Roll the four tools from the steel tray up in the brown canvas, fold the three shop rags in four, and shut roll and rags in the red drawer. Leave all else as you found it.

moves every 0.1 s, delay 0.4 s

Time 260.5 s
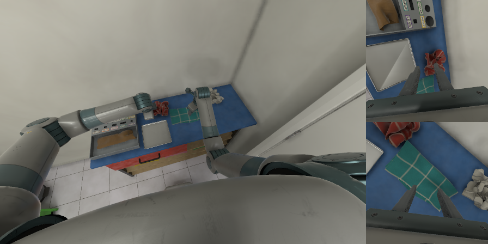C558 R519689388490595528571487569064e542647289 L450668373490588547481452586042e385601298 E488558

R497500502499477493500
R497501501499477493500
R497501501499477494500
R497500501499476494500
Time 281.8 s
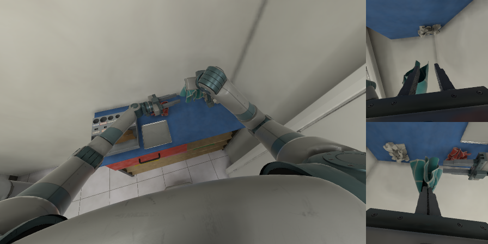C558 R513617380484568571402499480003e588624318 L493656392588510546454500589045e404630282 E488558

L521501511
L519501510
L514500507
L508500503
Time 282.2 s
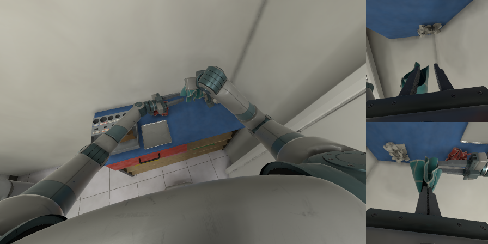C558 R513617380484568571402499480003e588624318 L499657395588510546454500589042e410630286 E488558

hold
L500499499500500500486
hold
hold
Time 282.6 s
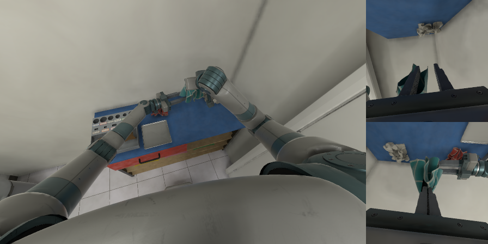C558 R513617380484568571402499480003e588624318 L505658398588510546454500589042e417629289 E488558

hold
L500499499500500500486
hold
L500499499500500500486
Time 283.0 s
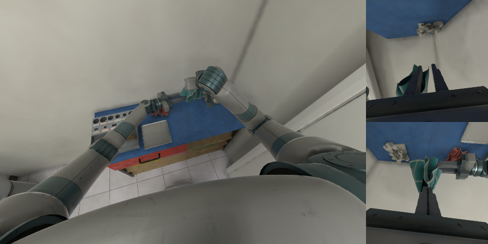C558 R513617380484568571402498480003e588624318 L506658399588510546454500589028e418629290 E488558

hold
hold
hold
hold
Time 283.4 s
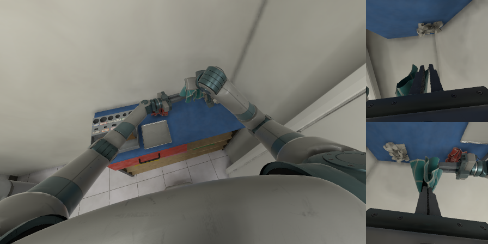C558 R513617380484568571402498480003e588624318 L506658399588510546454500589014e418629290 E488558

hold
hold
hold
L499498498
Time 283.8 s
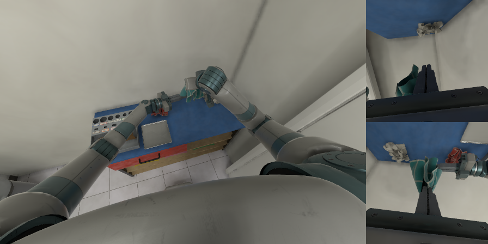C558 R513617380484568571402498480003e588624318 L506658399588510546454500589002e418629290 E488558

hold
hold
hold
hold
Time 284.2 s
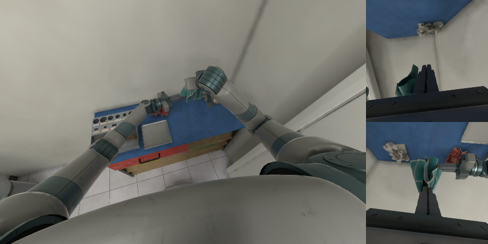C558 R513617380484568571402498480003e588624318 L506658399588510546454500589002e418629290 E488558

hold
hold
hold
hold
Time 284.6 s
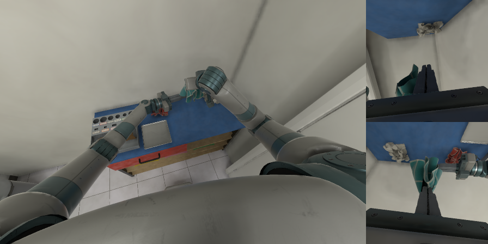C558 R513617380484568571402498480003e588624318 L506658399588510546454500589002e418629290 E488558

hold
R500502498501500500500 L497497498498500506500e483489507
R501505498502500500500 L493495497495499511500
R502507498 L490492496493499515500
R503507498503500501500 L489492495491499516500
R503508498 L488492495491499517500
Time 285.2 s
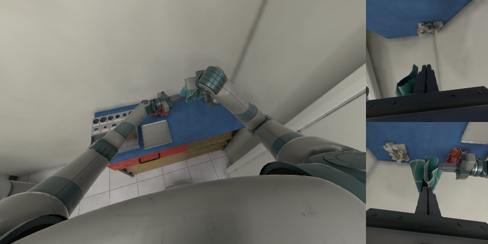C558 R513617380484568571402498480003e588624318 L506658399588510546454500589002e418629290 E488558

R504509497503500501500 L488492495491499517500
R504509498 L487492494491499517500e468428537
R504509498503500500500 L486492494490499517500e476422539
R504509498 L486491494490498517500e485418539
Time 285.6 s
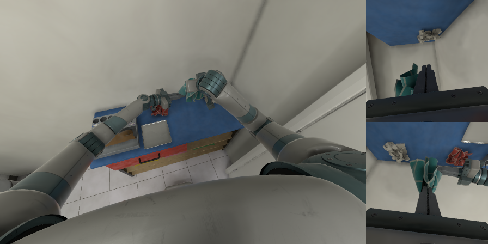C558 R514619380484567573402499480003e590625316 L504656398585527546453500588002e406621294 E488558

R504508498503500500500 L485492494490498517500e494419536
R504508498 L485492493490498518500
R504509497503500501500 L485492493490498518500
R504508498 L485492493490498518500
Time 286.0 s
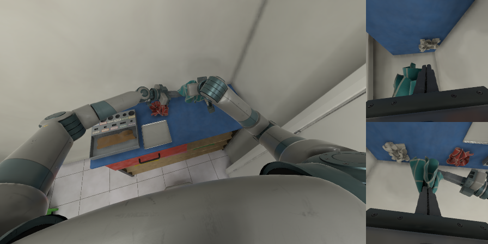C558 R515622380484565574402499480003e593627313 L500653397578546543452500588002e395601304 E488558

R504509497503500501500 L485491493491499518500
R503509497 L486489494496500518500
R503510496502500500500 L486487494502501519500
R502511496502500500500 L487485494507503519500
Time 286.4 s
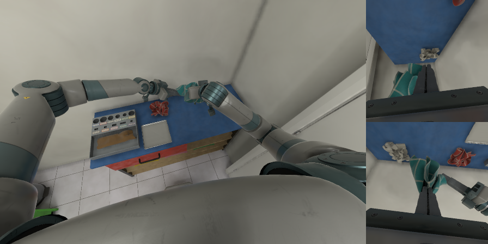C558 R517625379483563576402499480003e596629309 L496651395567563539450500587002e393575315 E488558

R503511495502500500500 L487484494510504519500e515454508
R502511495502500500500 L487484494511504519500e512462505
R502511495502500500500 L488484494511504519500e509472503
R502511496502500501500 L488483494511504519500e508476502
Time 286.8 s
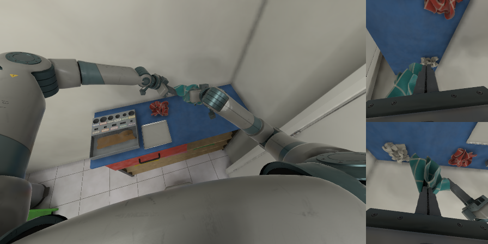C558 R518629379483561577402498480003e599630305 L492649394554576536451493587002e397558320 E488558

R502511495502500501500 L488483495511504519500e508481502
R503511495502500501500 L488482496512504519500e509481502
R503510495502500500500 L488482496512504519500e510481502
R503511495502500500500 L488482496512504519500e514480503
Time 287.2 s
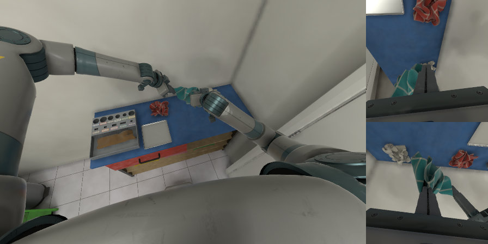C558 R518632378483559579402499480003e601632301 L488644392539581543458474587002e401545322 E488558

R502511495503500500500 L488482495512504519500
R502511495 L488481495512504519500
R502511495 L488481495511504519500
R502511495502500501500 L489480495511504519500
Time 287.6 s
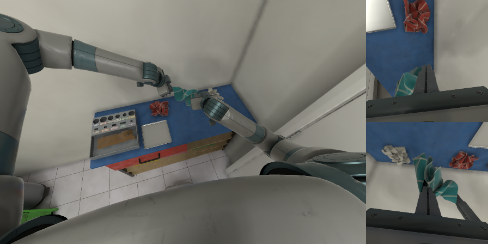C558 R519636377482558580402498480003e603633297 L484639391525582552469456584002e403539323 E488558

R502511495502500501508 L489481496511505518500
R502508494503500501500 L491484496510507517500e512491502
R502503493503500500517 L495487497508510516500e505498501
R502501492503500500500e507499494 L497490498507512515500e502500501
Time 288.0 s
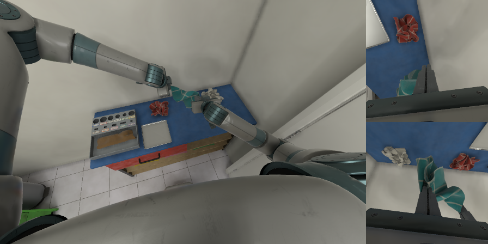C558 R520640376482556581402499480003e605634294 L481633390511578561483441579002e407533323 E488558

R502499491502500500510e506499495 L498491499506514515500e500501500
R502499491502500500500 L499491499506514514500e500499500
R502499491502500501510 L499491499506514514500e500500500
R502499491503500501500 L499490498506514514500e498497499
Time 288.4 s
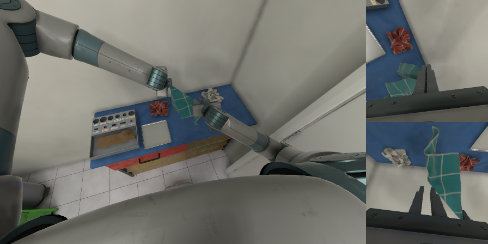C558 R521642374482554583402498480020e607635289 L478629390503573568501432573002e411528324 E488558

R502499491 L500491498505514514500e497500499
L499493498504510510500e496501499
L499496499502506506500e498503500
hold
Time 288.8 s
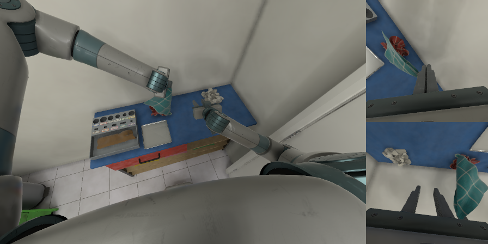C558 R522643372482552584402498480040e609635287 L478627390502569572522429567002e411528324 E488558

hold
hold
hold
hold
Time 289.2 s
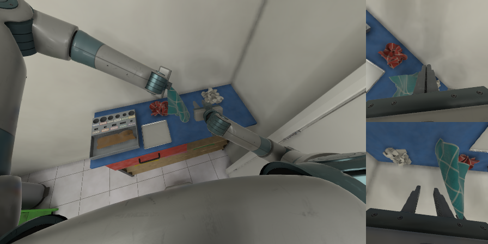C558 R522642371481550585402498479040e610635285 L478625390503567574537430561002e410528324 E488558

hold
hold
hold
hold
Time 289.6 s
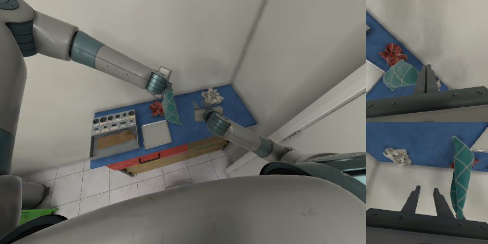C558 R522643370481550585402498479040e610635285 L478625390503567574537430561002e410528324 E488558

hold
hold
hold
Re492509491
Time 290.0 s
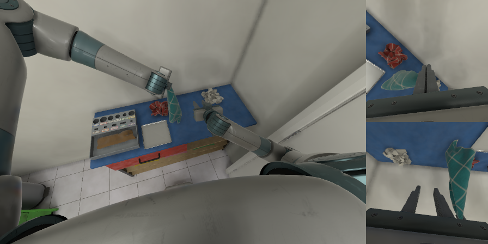C558 R522643370481550585402498479040e610635285 L478625390503567574537430561002e410528324 E488558

Re483518479
Re474526468
R499499498e468528463
Re463529462
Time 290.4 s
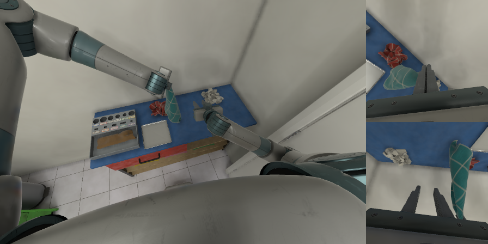C558 R523643370481550585402498479040e610635285 L478625390503567574537430561002e410528324 E488558

Re459527461
Re456526462
Re453523463
R500499499e450521464
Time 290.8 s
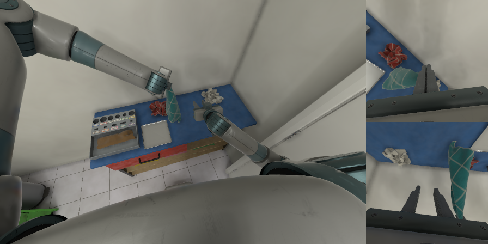C558 R522643370481550584402498479040e604641277 L478625390503567574537430561002e410528324 E488558

Re450518466
hold
Re476507486
hold
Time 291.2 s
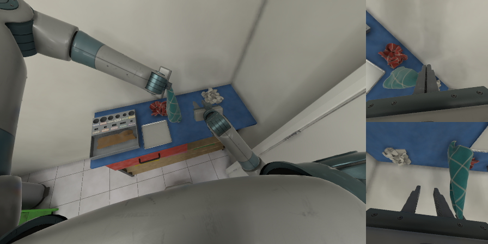C558 R522643370481550584402498479040e592649265 L478625390503567574537430561002e410528324 E488558

hold
hold
hold
hold
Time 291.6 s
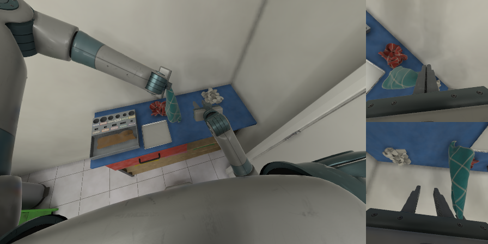C558 R522643370481550584402498479040e580654257 L478625390503567574537430561002e410528324 E488558

hold
hold
hold
R500499499
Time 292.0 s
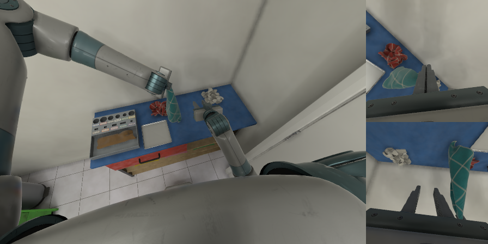C558 R522643370481550584402498479040e578654256 L478625390503567574537430561002e410528324 E488558

hold
hold
hold
hold
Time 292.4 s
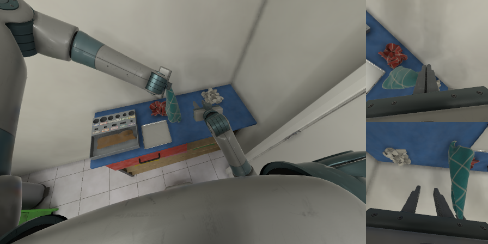C558 R522643370481550585402498479040e578654256 L478625390503567574537430561002e410528324 E488558

hold
hold
R500499499501500500500 L500498499501501501500
R500502497502498500500 L502495499502504504500
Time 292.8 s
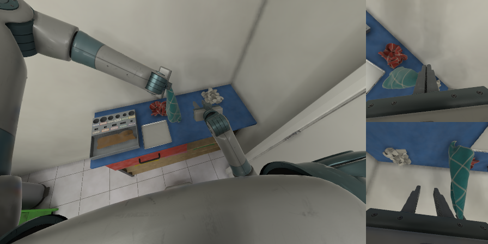C558 R522643370481550585402498479040e579654256 L478625390503567574537430561002e410528324 E488558

R501505495502497501500 L504493499503507508500e505498501
R502508494503495501500 L506490499504510511500e507496501
R503509494503495502500 L507489499505511513500e504500501
R503509494504494502500 L507489500505512514500e502502501
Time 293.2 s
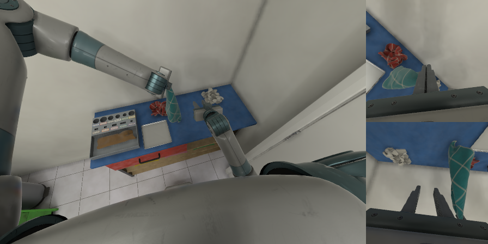C558 R522643371481550585402498479040e579654256 L478625390503567575538430561002e410528324 E488558

R503509494504494502503 L507489500505512514500e503500501
R502509494504494501500 L507489500505512514500
R502509494504495501500 L507489500505513514500
R503509494503495501500 L507489499505512514500e505493500
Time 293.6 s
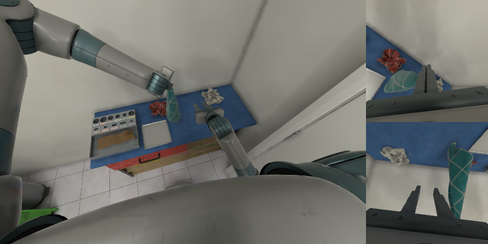C558 R523645369478548585403498476040e583653253 L480623390503564577549432555002e412527324 E488558

R503509493503495502500 L506489499505512514500e501499500
R503509494503494502500 L506489499505512514500e501498500
R502509494504494502500 L506489499505512514500e504495500
R502508494504494501500 L507489499505513514500e503496500
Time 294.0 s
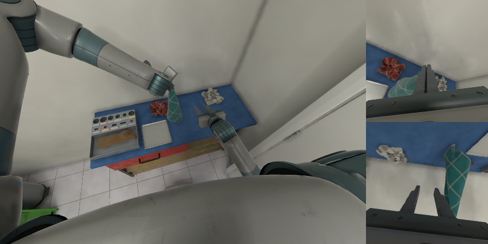C558 R524648368471543585405498469043e591651248 L482619390504560580567439542002e414526324 E488558

R503509493504495501500 L508489499505512514500e499499500
R503509493504495501500 L508489499505512513500
R502509493504494502500 L507489499505512513500
R502509494504494502500 L507489500506512513500e502497500
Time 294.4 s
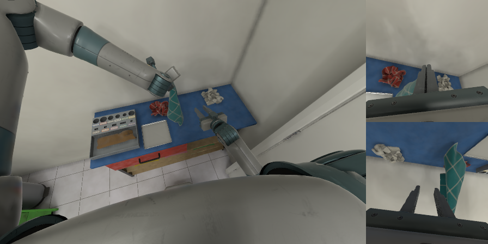C558 R525651366465540585407497463043e597649245 L484616390506557582580448530002e415524324 E488558

R502509494503494501503 L507489499505512514500e499500500
R502509494503495501500 L507489499505512514500
R502509494503495501500 L507489499505513514500
R502509494504494502500 L507489499505513514500e500493498
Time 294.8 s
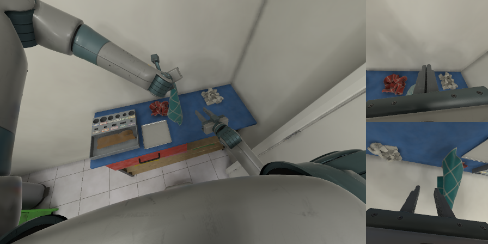C558 R526654365460536584409497458043e603646242 L487613391509554584590460517002e415523324 E488558

R502509493504494502500 L507489499505513514500e499499499
R503509493504494501500 L507489499505512514500e499498499
R502508493504495501500 L507489499505512513500
R502508494504495501500 L507489498505512513500e500494498
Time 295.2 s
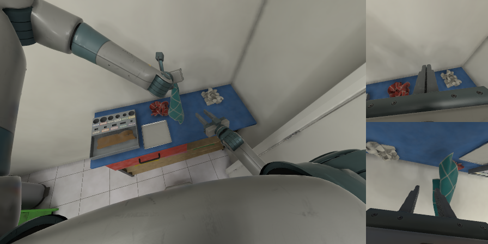C558 R526658363454532583412497453046e609643240 L489610391512551585596473502002e416522324 E488558

R502508493503495502500 L507490498505512513500e496497498
R502506495502496501500 L505492498e495501499
R501503496 L502495499502505506500e497503500
Le498502500
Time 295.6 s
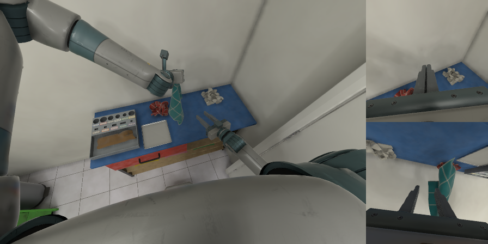C558 R527661362449528581415498447046e614640240 L491607391516548586599488488002e416520324 E488558

hold
hold
hold
hold
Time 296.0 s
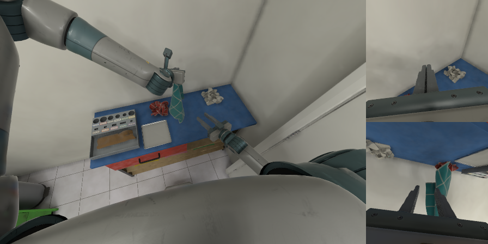C558 R528662361445526580417498444046e617638240 L493605391519547586598498480002e415519323 E488558

hold
hold
hold
hold
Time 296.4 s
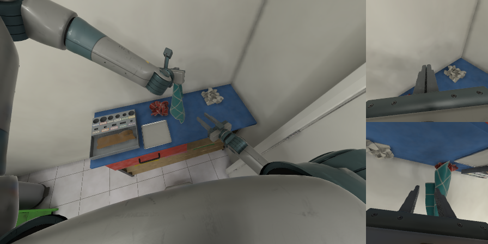C558 R528662360445526580417499444046e617638240 L493605391519547586598499479002e415519323 E488558

hold
hold
hold
hold
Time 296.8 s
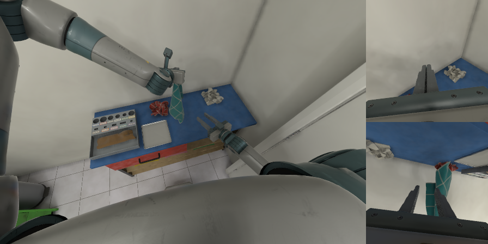C558 R528662360445526580417499444046e617638240 L493605391519547586598499479002e415519323 E488558

hold
hold
hold
hold
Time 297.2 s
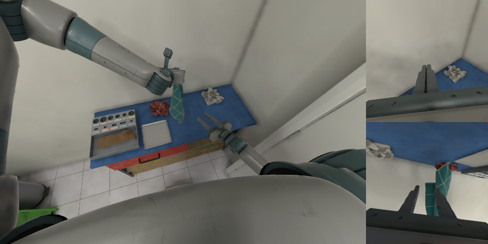C558 R528662360445526580417499444046e617638240 L493605391519547586598499479002e415519323 E488558

hold
hold
hold
hold
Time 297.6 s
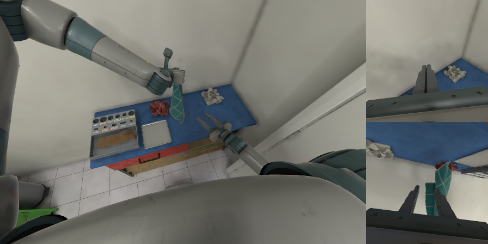C558 R528662360445526580417499444046e617638240 L493605391519547586598499479002e415519323 E488558

hold
hold
hold
hold
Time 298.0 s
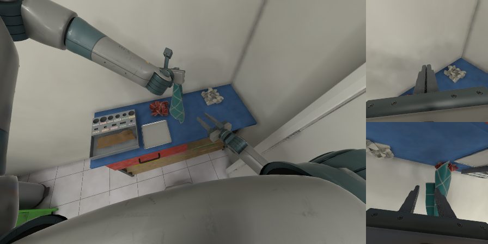C558 R528662360445526580417499444046e617638240 L493605391519547586598499479002e415519323 E488558

hold
hold
R498499498501500501500 L499499498501506500500
R497500498502499501500 L500499497501512499500
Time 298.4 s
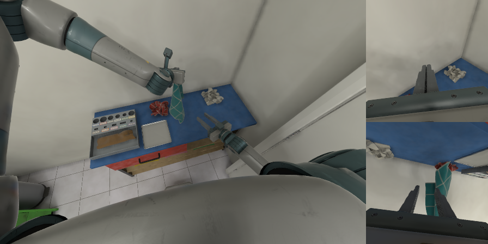C558 R528662360445526580417499444046e617638240 L493605391519547586598499479002e415519323 E488558

R496500497503499502500 L501499497501517499500
R495500497 L501499496500519499500
R495500497503499502500 L501499495500519499500
R496500497503500502500 L502499495500520499500
R497500497503500502500 L502499495501520499500
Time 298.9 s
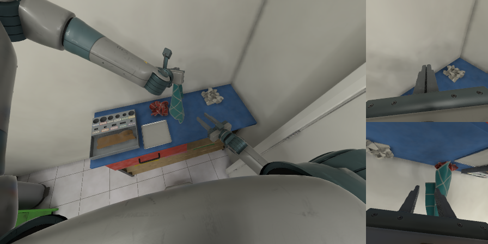C558 R528662360445525580418498444046e617638239 L493605391523547586597499475002e412520322 E488558

R497500497503500502500 L502499495501520500500
R496499497503499501500 L501499495501520500500
R496500497503499501503 L501498494501520499500
R496500497503499502500 L501499494500520499500
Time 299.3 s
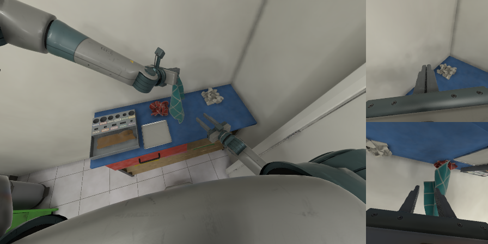C558 R527663360444521580418498443046e616639238 L494605390539546579590498457002e403521320 E488558

R496500497503499502500 L501499494500519499500
R496500497503499502500 L500499494501519499500
R496500497503499502500 L501499493501519499500
R497500497503499502500 L500499493501520499500
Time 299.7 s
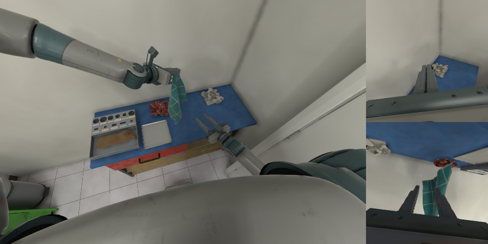C558 R526663359443518580418499442049e614640237 L495605389555545570579498439002e394524316 E488558

R497500497503500502500 L500499494501520500500
R497500497503500502500 L499499494501520500500
R496500497503500502500 L499500493500519500500
R496500497503499502500 L499500493500519499500
